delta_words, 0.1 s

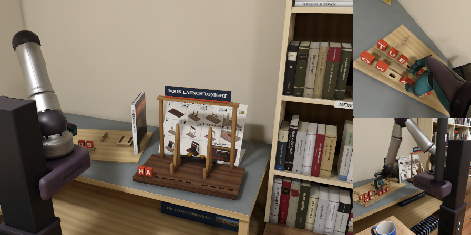R -563 720 1556, 0 100 0, 14 0 99, 33, tips 15 23 124, 24 70 125, 7 71 125, -10 41 66, -21 39 59. Base. Camera 802, 0 36 93, 100 1 0

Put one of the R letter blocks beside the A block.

R right 1 down 1 open 1t500500500i500501500m500500500r500500500l500500500 B500500500
